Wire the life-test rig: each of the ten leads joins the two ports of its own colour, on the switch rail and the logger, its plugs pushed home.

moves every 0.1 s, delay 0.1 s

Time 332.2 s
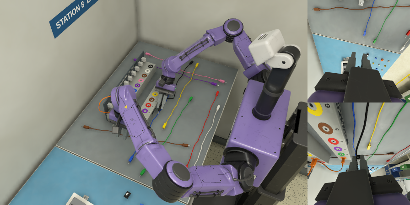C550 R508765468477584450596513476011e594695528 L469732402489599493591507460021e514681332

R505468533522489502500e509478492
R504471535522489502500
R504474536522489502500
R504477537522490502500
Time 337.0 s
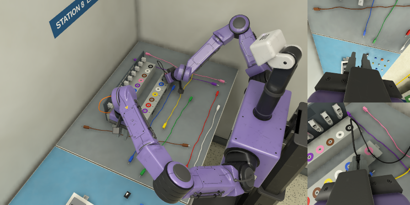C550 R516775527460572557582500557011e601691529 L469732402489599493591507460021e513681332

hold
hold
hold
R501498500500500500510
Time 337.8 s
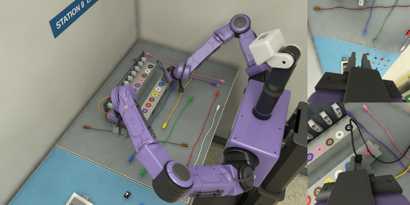C550 R516774528461574555582500557021e602691529 L469732402489599493591507460021e513681332

hold
R501494499
R503487498500499499500
R505477498501498497500
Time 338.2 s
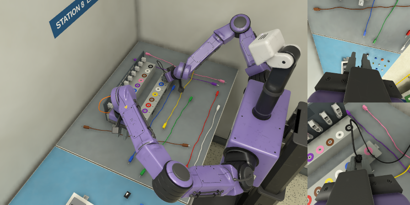C550 R516773528461574555582500557021e602691529 L469733402489599493591507460021e513681332

R508470498501496494500
R510466499501493491500
R512467499501490487500e521491500
R512471501501487484500e519494500
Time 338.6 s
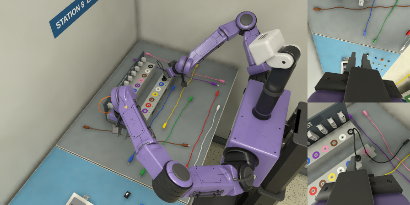C550 R519763527464576554578494562021e607687528 L469733402489599493591507460021e513681332

R513475503502486482500e515496500
R513478506502486481500
R514480507502486481500
R515482509502486481500
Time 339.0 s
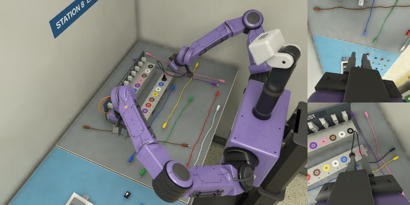C550 R523755528472582550564477574021e614685528 L469733402489599493591507460021e513681332

R517483510502486481500
R518486512502486481500
R518487513502486481500
R519490515502486481500e507503502
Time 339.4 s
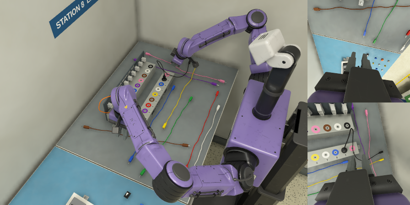C550 R529749532482586548543463582021e617684528 L469733402489599493591507460021e513681332

R519492516502486481500
R519495516502486480500
R519497517502485480500
R519499517502485481500
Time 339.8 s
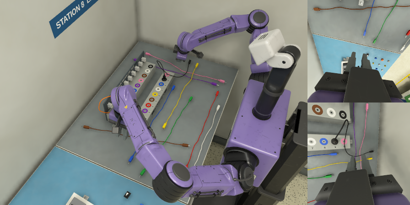C550 R536746538495588548516453587021e620685529 L469733402489599493591507460021e513681332

R519501518502486481500
R518504518502486481500
R517505518502486481500e500506503
R516507518502486481500e500508504
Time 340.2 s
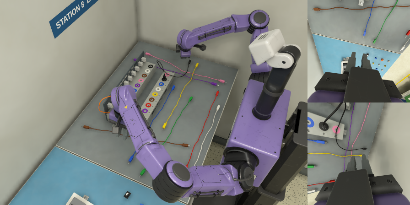C550 R542747543505587549493451587021e621686529 L469733402489599493591507460021e513681332

R516509518502486481500
R516511518502486481500
R515512518502486481500
R514513518502485481500
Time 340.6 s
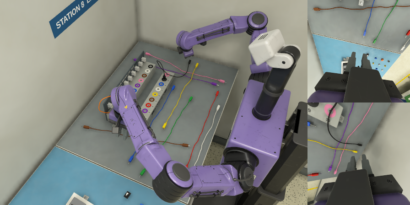C550 R547750549516583553467454582021e620688531 L469733402489599493591507460021e514682332

R512514517502485481500
R512515517502485481500
R511517516502486481500
R510517515502486482500
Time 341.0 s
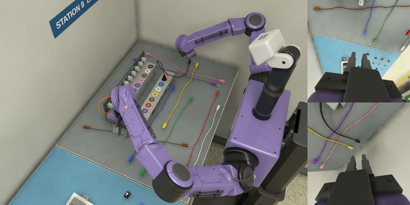C550 R552756556525577559441464572021e619691532 L469733402489599493591507460021e514682332

R509519515502486482500e494511505
R508519514502485482500e493512505
R508521514502485481500e493513505
R507521513502485481500
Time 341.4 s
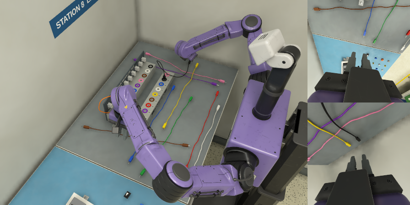C550 R555762561530569566423477560021e616695533 L469733402489599493591507460021e513681332

R506522513502486482500
R504521512502487483500
R504520511502489485500
R503516508501491489500
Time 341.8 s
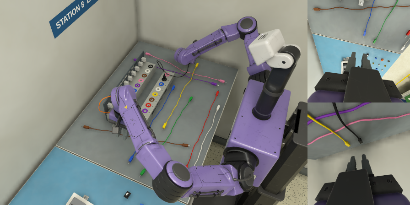C550 R556769565533562571412492548021e614697534 L469733402489599493591507460021e513681332

R502512505501494493500
R501507503500496496500
hold
hold
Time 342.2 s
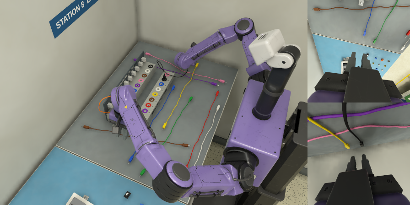C550 R557773567533558575409500541021e611699534 L469733402489599493591507460021e513681332

hold
R499502502500499500500
R498505505500498500500
R497511509501496500500
R497516513501494500500
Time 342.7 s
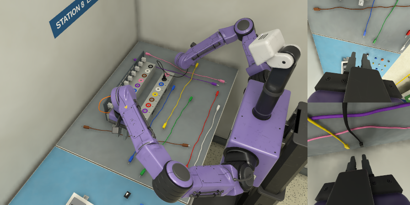C550 R557774568532558575408500539021e611700535 L469733402489599493591507460021e514681332

R497520515501494500500e502513504
R498522515500495500500e502514504
R498519512
R499516509500498500500
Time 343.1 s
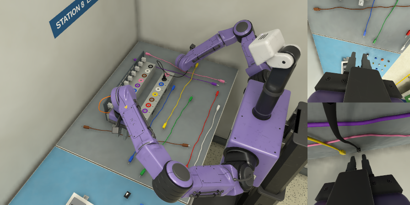C550 R556780572528557577406500534021e611704536 L469733402489599493591507460021e513681332

R500510505
R500507503
hold
hold
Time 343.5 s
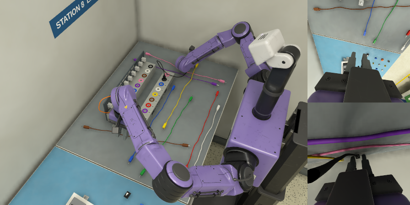C550 R556784575527557578405500533021e610706536 L469733402489599493591507460021e513681332

R500500500500500501479
hold
hold
hold
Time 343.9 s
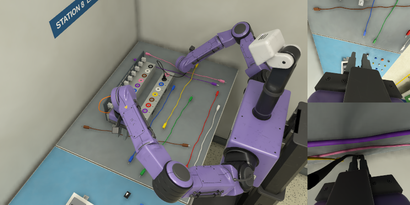C550 R556785575526557578405499533011e610706536 L469733402489599493591507460021e514681332

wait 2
R500496498499500501500
R499489496498501502500
R496478493495503504500
R494468491492505507500
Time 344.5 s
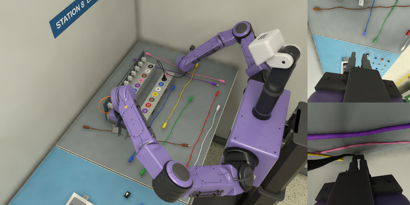C550 R555782574526560576406498533011e612705536 L469733402489599493591507460021e514681332

R491458488489507510500e521492500
R489453486487508513500e522491499
R487451485486509514500e518490498
R485452486485509515500
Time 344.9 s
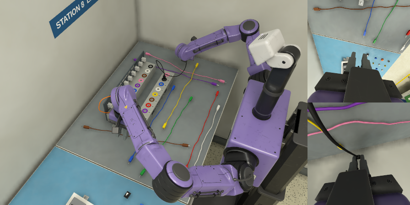C550 R552769570523571566409492541011e618702536 L469733402489599493591507460021e513681332

R482453485485509514500
R479454485484509515500
R476456485484509515500
R473458485484510515500
